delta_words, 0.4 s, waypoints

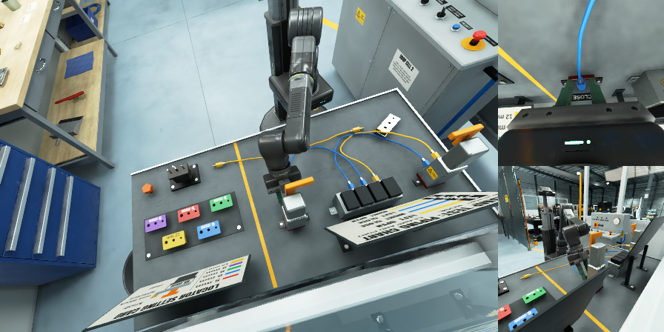R 6 747 229, 14 84 -53, 97 0 26, 31. Base. Camera 789, -15 88 45, 99 17 0

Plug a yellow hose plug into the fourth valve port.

R right 1 up 39 away 40 ccw 4 B500500500
